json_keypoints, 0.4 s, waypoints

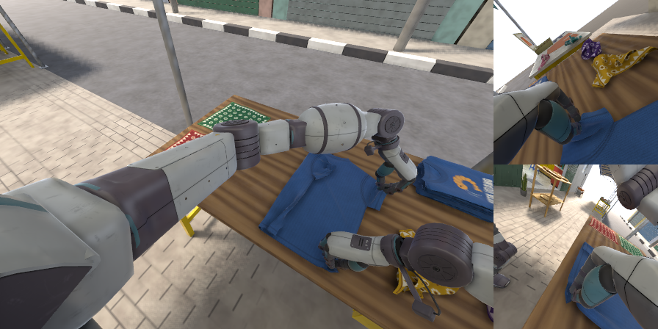R 454 -90 827, -1 0 -100, 6 100 0, 0, tips 16 48 153, 26 58 153, 6 64 155. L 789 -182 848, 1 0 -100, 6 100 0, 0, tips 23 -53 151, 31 -71 155, 6 -64 152. Base. Head 30 48. Camera 195 40 1417, 58 34 -74, 50 -87 0
{"right": {"points": [455.8, -90.3, 947.1, 453.7, -100.3, 827.1, 454.9, -80.3, 827.1], "thumb": [16.4, 48.1, 153.1], "index": [26.3, 58.3, 153.0], "middle": [6.1, 64.4, 155.0]}, "left": {"points": [788.5, -182.8, 968.0, 790.1, -172.4, 848.1, 788.8, -192.3, 848.0], "thumb": [23.1, -53.1, 150.9], "index": [31.0, -70.6, 154.5], "middle": [6.0, -64.1, 151.9]}, "base": [0.0, 0.0, 0.000], "head": [0.524, 0.837]}

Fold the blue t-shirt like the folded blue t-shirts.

{"right": {"points": [456.3, -84.3, 955.8, 454.2, -94.2, 835.8, 455.3, -74.2, 835.8], "thumb": [24.3, 77.2, 141.4], "index": [28.7, 44.3, 146.9], "middle": [6.8, 53.9, 149.7]}, "left": {"points": [789.9, -161.7, 998.4, 791.2, -151.2, 878.4, 789.9, -171.1, 878.3], "thumb": [24.4, -71.8, 143.1], "index": [29.1, -53.3, 147.4], "middle": [6.5, -61.5, 150.6]}, "base": [-0.1, -0.2, 0.000]}
